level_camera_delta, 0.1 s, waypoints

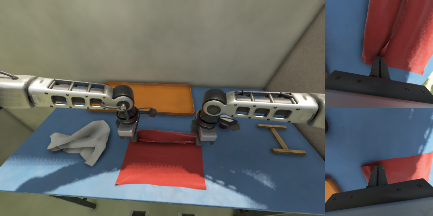R 145 442 250, 0 100 -2, -6 -2 -100, 2. L -115 442 267, 0 100 -3, -5 -3 -100, 2. Base. Camera 467, 0 71 70, 100 0 0

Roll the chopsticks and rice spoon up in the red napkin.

R500500500500500500498 L500499501500501500498 B500500500
